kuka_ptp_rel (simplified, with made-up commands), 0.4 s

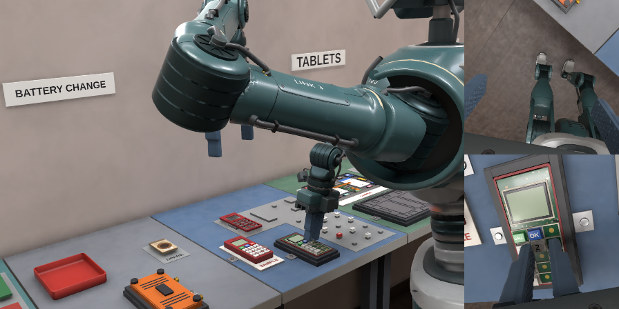R joints 63 62 -101 128 -128 64 -79, 322 -206 868, 13 11 -99, -43 -89 -16, 17. L joints 117 55 -86 123 118 -103 72, 328 202 1211, -1 -1 -100, 0 -100 1, 110. Torso joints 478. Base. Camera -45 920 1401, 45 -86 -26, -89 -45 -4

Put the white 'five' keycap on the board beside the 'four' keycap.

R: PTP_REL {A1 2.13, A2 8.97, A3 0.51, A4 -4.43, A5 9.54, A6 -2.08, A7 -15.12}
R: GRIP(20.7)
L: PTP_REL {A1 -0.02, A2 0.05, A3 -0.01, A4 -0.01, A5 -0.02, A6 0.00, A7 -0.06}
